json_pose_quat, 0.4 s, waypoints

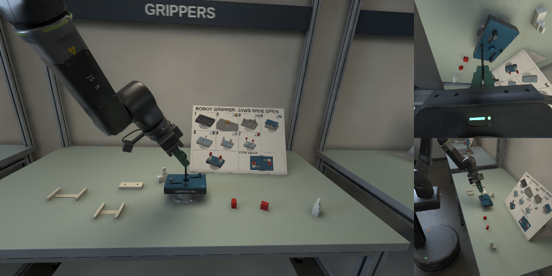R 509 -211 149, 28 -49 -82, 86 50 0, 5. Base. Camera -1 -278 396, 95 0 -32, 1 -100 4
{"arm": {"position": [0.509, -0.211, 0.149], "rotation": [0.256, 0.476, 0.828, -0.149], "gripper": 0.005}, "base": [0.000, 0.000, 0.000]}

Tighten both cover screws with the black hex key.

{"arm": {"position": [0.510, -0.211, 0.141], "gripper": 0.000}}
